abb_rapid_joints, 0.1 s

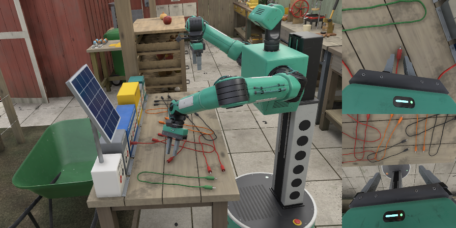R joints 123 40 -87 120 -56 98 -97, 403 -133 1171, 0 0 -100, 0 -100 0, 110. L joints 108 34 -125 107 74 -75 124, 609 236 879, 28 33 -90, 76 -65 0, 26. Torso joints 585. Base. Camera 687 1338 1610, -7 -90 -44, -99 12 -8
T_ROB_R: MoveAbsJ [123.0,40.1,-87.0,119.8,-55.8,97.8,-97.2], vmax, fine, tool0;
T_ROB_R: g_MoveTo 110.0;
T_ROB_L: MoveAbsJ [108.0,34.2,-125.3,107.2,74.2,-75.3,124.4], vmax, fine, tool0;
T_ROB_L: g_MoveTo 26.2;
Set_torso [584.7];
Set_base [0.0,0.0,0.0];

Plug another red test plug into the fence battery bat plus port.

T_ROB_R: MoveAbsJ [123.1,40.2,-86.9,119.9,-55.7,97.8,-97.2], vmax, fine, tool0;
T_ROB_L: MoveAbsJ [104.6,35.0,-124.2,105.8,71.2,-75.1,123.9], vmax, fine, tool0;
Set_base [0.1,0.0,0.0];
